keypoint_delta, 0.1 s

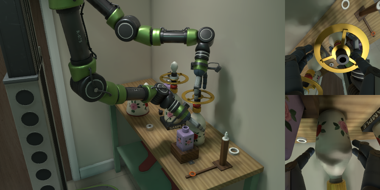R 219 689 1079, 59 73 34, -49 0 87, 93, tips 0 -54 145, 12 56 146, -12 56 146. L 239 537 1108, 1 100 2, -39 2 -92, 98, tips 0 58 145, 12 -57 147, -12 -57 147. Base. Camera 792, -1 44 90, 100 3 0

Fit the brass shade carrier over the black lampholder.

R495495498508501486492500513t500491500i500507500m500506500 L499493500498500496502499505t500502500i500498500m500498500 B500500500
